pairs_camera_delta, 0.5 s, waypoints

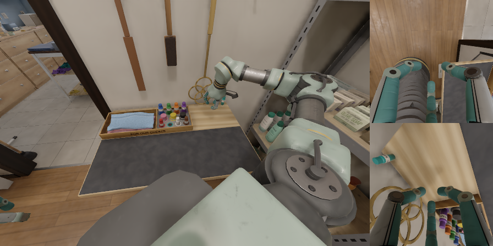R 154 -111 708, -5 44 90, -80 52 -30, 28, tips 0 -22 147, 19 12 146, -19 11 146. L -458 248 316, -11 58 81, -58 -70 42, 48, tips 0 32 147, 27 -16 147, -28 -16 147. Base. Head -36 46. Camera 546, 0 -69 -72

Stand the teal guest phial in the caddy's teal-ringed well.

R: position x=+127 y=-72 z=+84 rotation rx=+1.2 ry=+0.6 rz=+0.0 grip=-1 thumb thumb_x=+0 thumb_y=-1 thumb_z=+0 index index_x=+0 index_y=-1 index_z=+0 middle middle_x=+0 middle_y=-1 middle_z=+0 | L: position x=+0 y=+0 z=+0 rotation rx=+0.0 ry=+0.0 rz=+0.0 grip=+1 thumb thumb_x=+0 thumb_y=+0 thumb_z=+0 index index_x=+0 index_y=+0 index_z=+0 middle middle_x=+1 middle_y=+1 middle_z=+0 | base forward=+0 left=+0 turn_left=+0.0
